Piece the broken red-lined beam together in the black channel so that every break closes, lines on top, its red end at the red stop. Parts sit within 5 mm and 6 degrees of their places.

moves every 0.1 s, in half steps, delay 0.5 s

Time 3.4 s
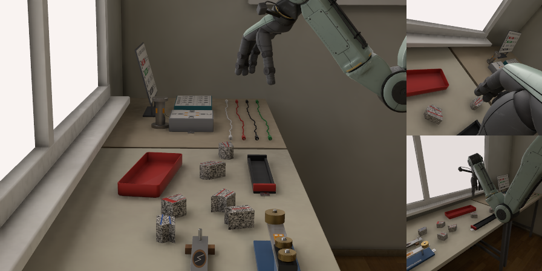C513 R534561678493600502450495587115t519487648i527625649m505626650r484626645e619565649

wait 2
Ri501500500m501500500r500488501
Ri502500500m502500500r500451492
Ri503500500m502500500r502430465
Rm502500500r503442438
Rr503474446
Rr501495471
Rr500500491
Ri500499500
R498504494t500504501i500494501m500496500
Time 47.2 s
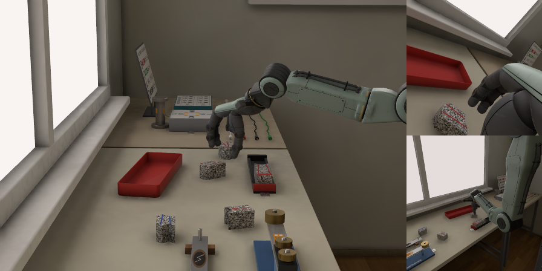C513 R515613695487598517438478576060t519516649i531595650m508596650r487548580e627572641

R471526520
R466538524
R476542517
R490542508
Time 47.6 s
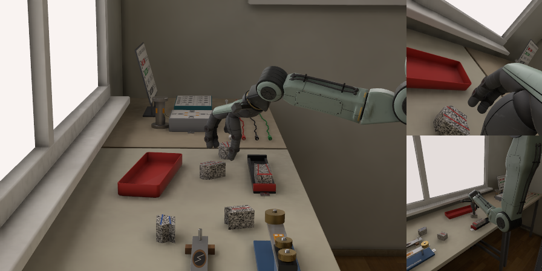C513 R513614695486597518440478577060t519516649i531595650m508596650r487548580e626572641

R498532501
R502522499
hold
hold
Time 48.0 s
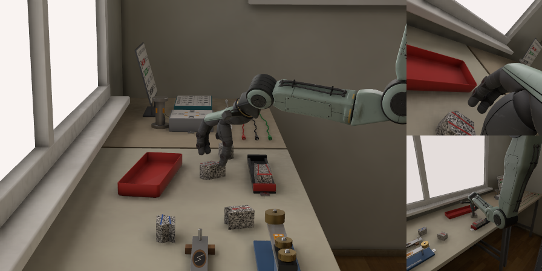C513 R507621700487598517440478577060t519516649i531595650m508596650r487548580e620571643

R500500500
hold
Rt500502500i500498500m500498500
Rt500506500i500494500m500494500
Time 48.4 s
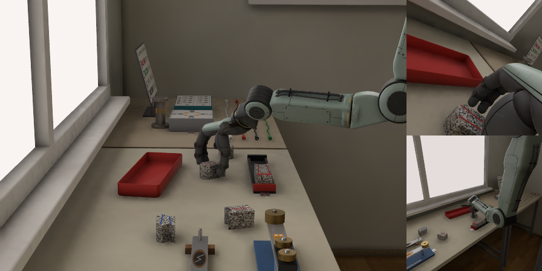C513 R507627700486598517440478577060t519516649i531595650m508596650r487548580e618571644

Rt500509500i500491500m500491500
Rt500511500i500490500m500490500
Rt500511500i500489500m500490500
Rt500510500i500493500m500489500
Rt501501499i500497499m500499499
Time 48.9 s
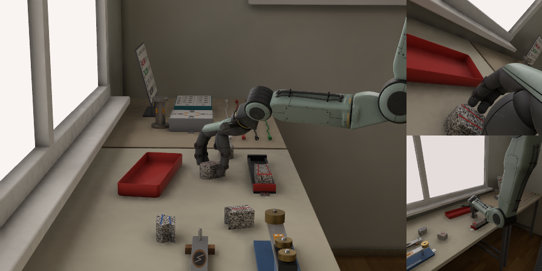C513 R507628700486597518440478577058t519517649i531594650m508595650r487548580e618571644

Rt501508498i499495498m500497498r500500498
Rt502515496i499493498m500494497r500500496
Rt502517496i499492498
R500498500t502517496i499490498m499492497r500500496
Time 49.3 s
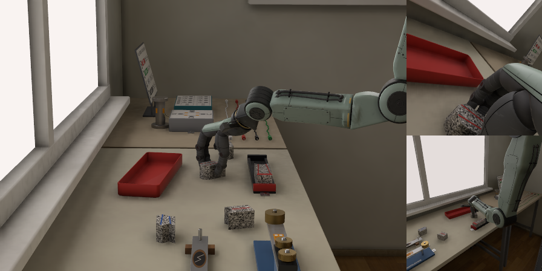C513 R507627700486597518440478577037t519527649i531584651m508584651r487548580e618571644

R500488500m499491497r500500497
R500476500r500500497
R500458500t501517496m500492498r500501497
R500444500
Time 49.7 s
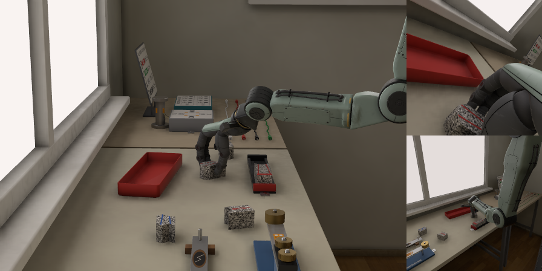C513 R507628700486598517440478577036t519528649i531583650m509583650r487548577e618571644

R500450500i499491498m500493498r500501497
R499468498
R499484498r500501497
hold
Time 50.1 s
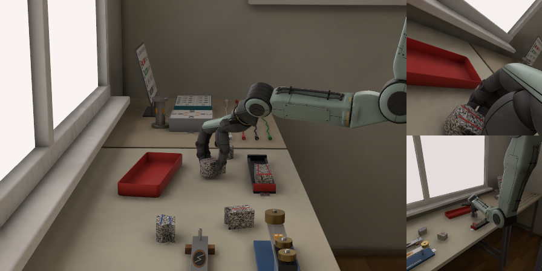C513 R507625700486597518440478577036t519527648i531582650m508582649r487548573e618571644

hold
Rr500501499
R501498502
R507488502500498500500
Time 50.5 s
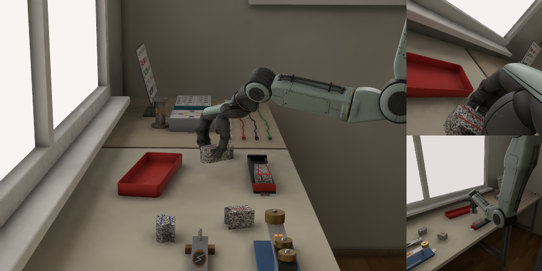C513 R507615700486597518440478577036t519527648i531582650m508582650r487550570e618571643

R515480501500492500500
R530478502500478500500
R544478506498466501500
R553482507497462499500
R551488506499462498500
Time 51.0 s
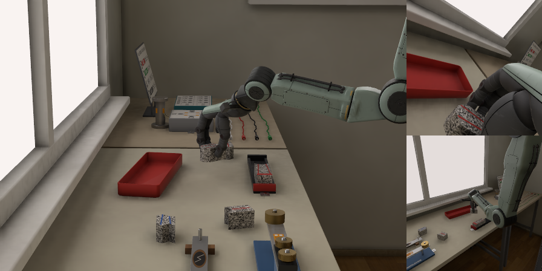C513 R507615700486598517440478577036t519527648i531582650m508582650r487551567e618571644

R548494505500462500500
R549496507498462501500
R551498506497462499500
R553500505499460498500
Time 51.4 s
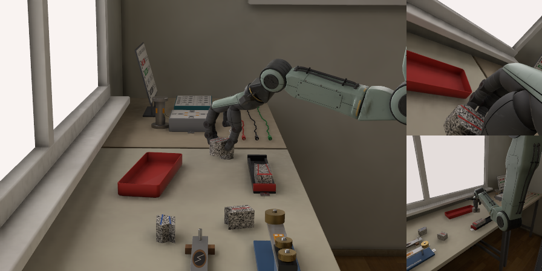C513 R514610701483598514426478564036t519527648i531582650m508582650r487551567e625572642

R553506505499458498500
R553512505499458498500
R549528507499464498500
R540544505497472499500
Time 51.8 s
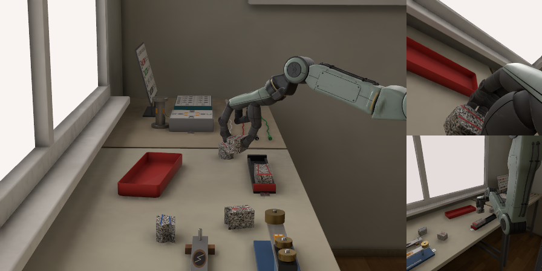C513 R525609702481598508411479540036t519527648i531582650m508582650r487551567e633572639

R522546503497484499500
R506532500499494498500
R502516499
hold
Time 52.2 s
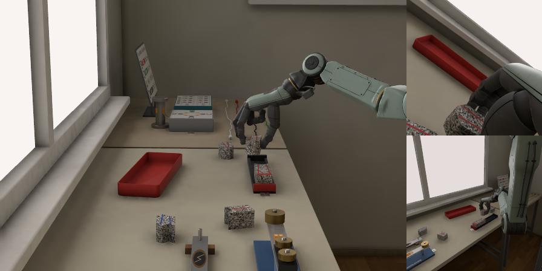C513 R535610703480598503403479514036t519527648i531582650m508582650r487551567e634572639

hold
R500498500
R499500498
R498506494
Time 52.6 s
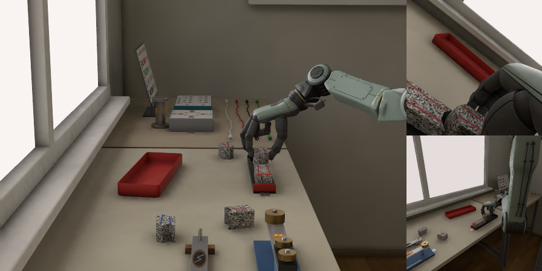C513 R541619703480598499402480501036t519527648i531582650m508582650r487551567e633572640

R499512492
R501518491
R502520493
R501518496500502500500
R499514498
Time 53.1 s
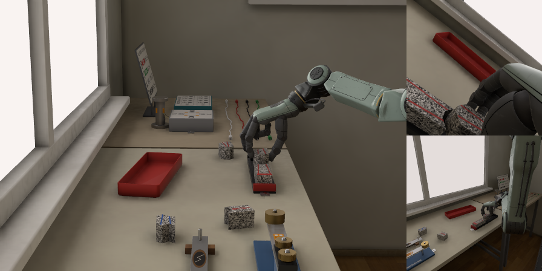C513 R541620703480598499402480501036t519527648i531582650m508582650r487551567e633572640

R501510496
R501504496
hold
R499500498
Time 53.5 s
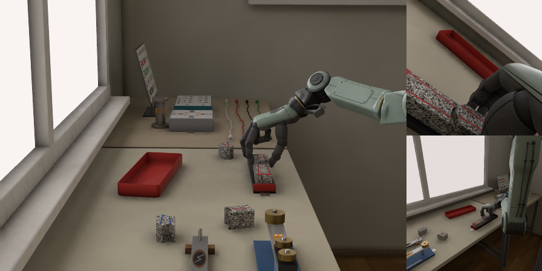C513 R541624702480598499402480501036t519527648i531582650m508582650r487551567e634572639

hold
hold
Rt502513498i499494499m499494499
R500498500t501505499i500498499m500498499
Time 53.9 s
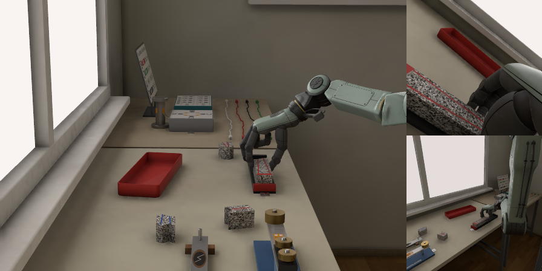C513 R541626701480598499402480502036t519527648i531582650m508582650r487551567e634572638

R500496500t500499500i500501500m501500500
R500494500m500501500
R502488499i500501500m500501500
R500478500t500499500i500501500m500501500
R498456507t500497500i500503500m500503500
R494436519501498497500t500494500i500508500m500507500r500499503
R483442548503496490500t500492500i500510500m500510500r500497507
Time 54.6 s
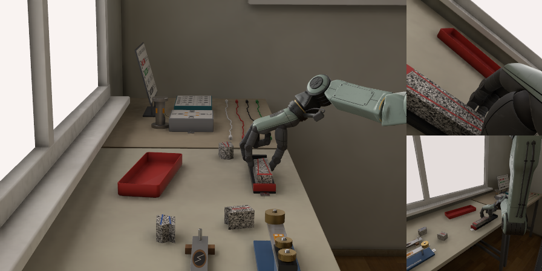C513 R541626701480598499402480502038t519525649i531583650m509583650r487551567e634572638

R469458576508494485500t501493500i500509500m500508500r500498509
R462472593509494482500t501497500
R461480598511494482500i500502500r500500505
R463486595513494481500
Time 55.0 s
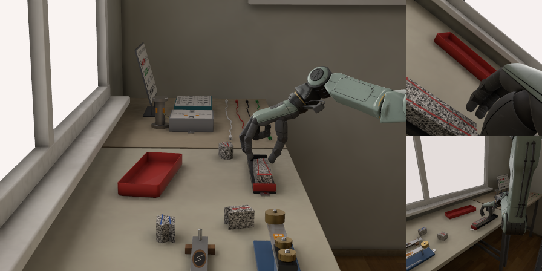C513 R541618702480598499402480501043t519524649i531586650m509586650r487551567e634572638

R464490594513494481500r500500502
R464496594513494483500r500500501
R463500595513496483500
R468504585512496485500
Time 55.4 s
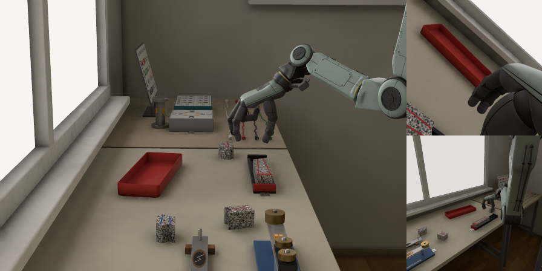C513 R534610719491600504400492496060t519517649i531596650m509595650r487549577e623571653

R473508570509498490500
R484514546507500496500
R493514523504500499500
R498510507
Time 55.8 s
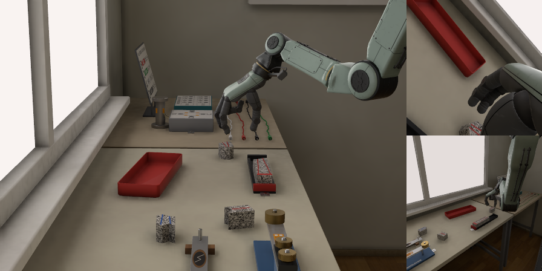C513 R528609738504599512400505492060t520517649i531596650m509595650r487549579e608563672

hold
hold
hold
R495510497
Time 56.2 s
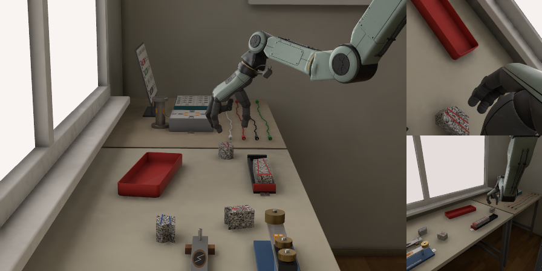C513 R522611755512598518401514491060t520517649i531596650m509595650r487549579e598554684

R490522495
R483538493
R481550494
R488550496
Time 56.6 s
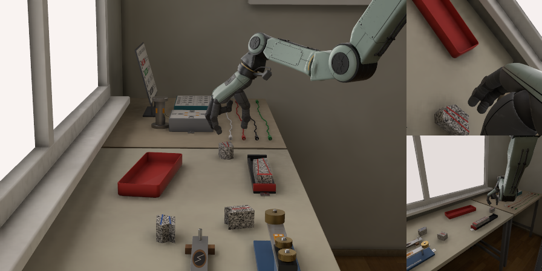C513 R522612755512598519401514491060t520517649i531596650m509595650r487549579e597554685

R496544501
R499530504
R501518504
R501510502
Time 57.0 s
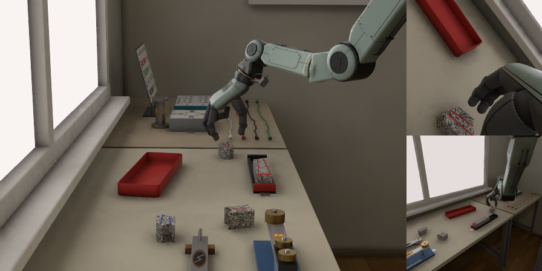C513 R519618754512598518401514491060t520517649i531596650m509595650r487549579e596553685

hold
hold
hold
Rt500502500i500498500m500498500
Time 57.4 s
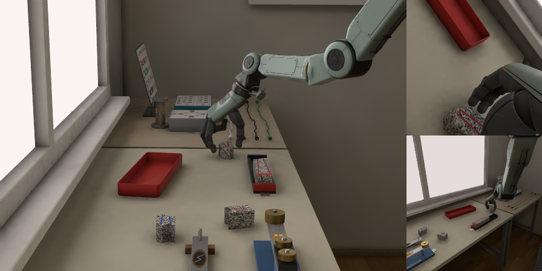C513 R518626754512598519401514491060t520517649i531596650m509595650r487549579e594552686

Rt500505500i500494500m500494500
Rt500509500i500491500m500491500
Rt500511500i500490500m500490500
Rt500511500i500489500m500489500
Rt500510500i500489500m500493500
Rt500501499i500498499m499498499
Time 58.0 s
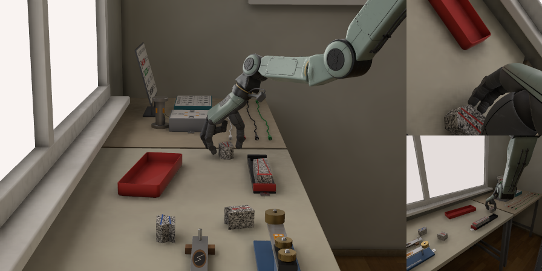C513 R518627754512598519401514491059t520517649i531595650m509595650r487549579e594551686

Rt501508498i499497499m499497498r500500498
Rt501515496i499495498m499494497r500500496
Rt501517496i499493498m500493497
R499496498t501518496i499491498m500491497r500500497
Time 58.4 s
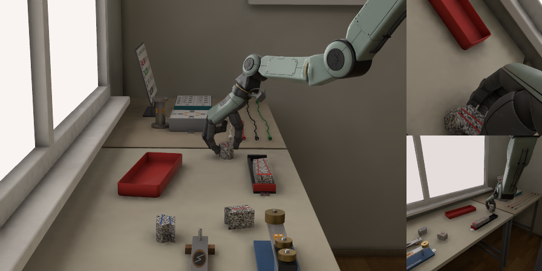C513 R518627754512598519401514491038t520527649i531584650m509584651r487549579e594551686

R499488498r500500497
R500476500r500500497
R500456500r500501497
R500442500r500501497
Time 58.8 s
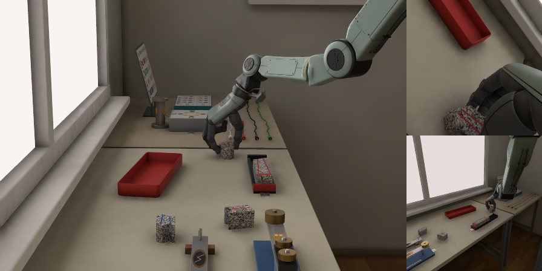C513 R518627754512598519401514491036t520527649i531583650m508583650r487549577e594551686

R500452500
R500470500r500501497
R500484500
hold
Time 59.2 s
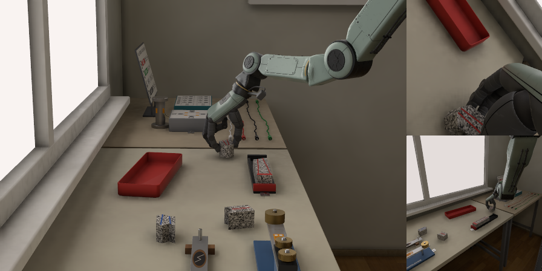C513 R518625754512598519401514491035t520528648i531583650m508583650r487549573e595552686

Rr500501499
hold
hold
R500490500e498490501
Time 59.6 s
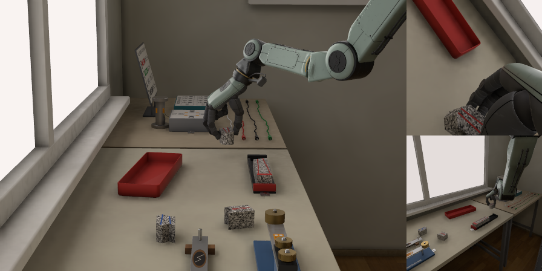C513 R518615754512598519401514491035t520528648i531583650m508583650r487550570e595553685

R500474500e498474501
R500458500e498462501
R499448498e500458500
R499448498e500458500
R500452500e500458500
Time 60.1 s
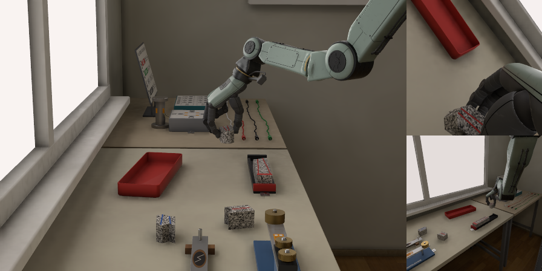C513 R518615754512598519401514491035t520528648i531583650m508583650r487551568e595552685

R502458499e500460500
R500460500e500460500
R502470499e500460500
R500484500e500470500
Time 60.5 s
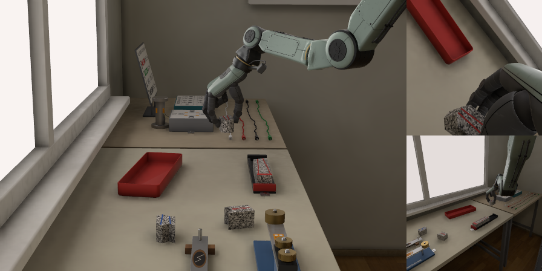C513 R517605754512598519401514491035t520528648i531583650m508583650r487551568e595545685

hold
R499498498
hold
hold
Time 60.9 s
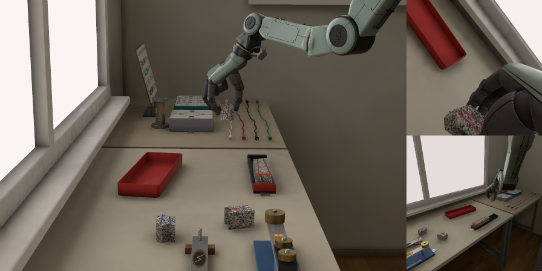C513 R517596754512598519401514491035t520528648i531583650m508583650r487551568e595536685

R506500492500504500500
R511504483500512500500
R512506479500526500500
R512506479500542500500
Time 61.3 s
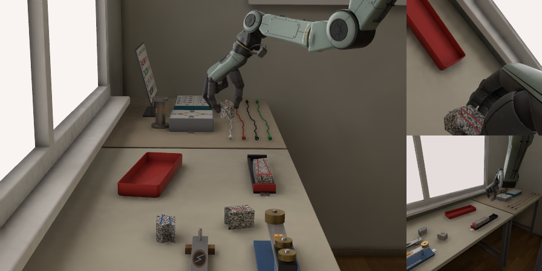C513 R518595754512598519401514491035t520528648i531583650m508583650r487551568e595533685

R510506480500552500500
R509506482500558500500
R508506485500562500500
R506508485500562500500
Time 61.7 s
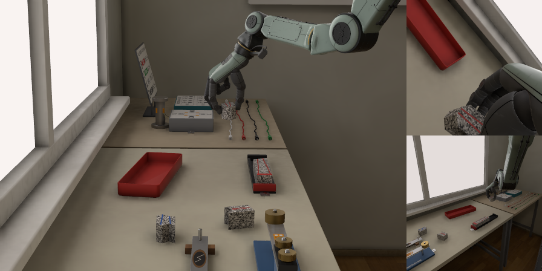C513 R519596752513598518401514498035t520528648i531583650m508583650r487551568e597535683

R504506488500560500500
R504506488500560500500
R503508490500562500500
R501508491502562499500
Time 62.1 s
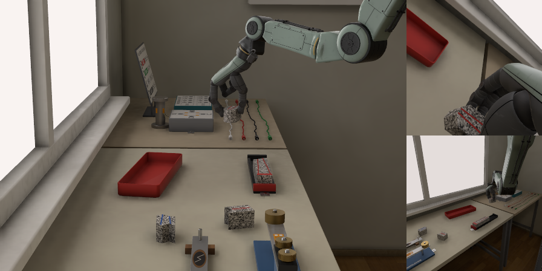C513 R522598748519598510408514537035t520528648i531583650m508583650r487551568e600540674

R499506492502560499500
R500508494500560500500
R498508494501562502500
R498508494501562502500
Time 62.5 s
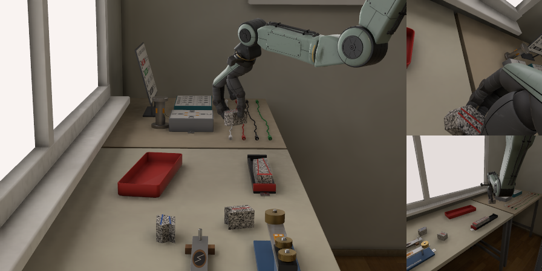C513 R523600745521598500435514575035t520528648i531583650m508583650r487551568e599542669

R498506494500560500500
R500508494500560500500
R499508492502562499500
R501508491502562499500
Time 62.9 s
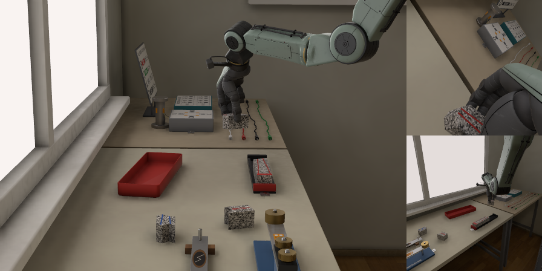C513 R523602743519598491476513596035t520528648i531583650m508583650r487551568e594540668

R504508488500560500500
R508508485500560500500
R511508482500560500500
R514508480500560500500
